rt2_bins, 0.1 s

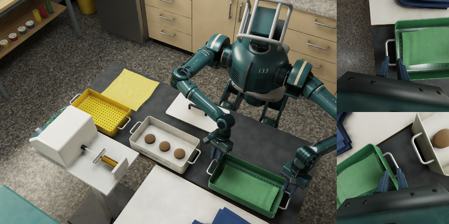R 521 29 93, 32 -1 -95, -25 -96 -7, 21. L 516 367 91, 31 -1 -95, -26 -96 -7, 21. Base. Camera 1276 324 1420, -51 -37 -77, -52 85 -6

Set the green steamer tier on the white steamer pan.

0 129 125 127 124 127 140 206 130 131 128 124 127 140 206 128 128 128
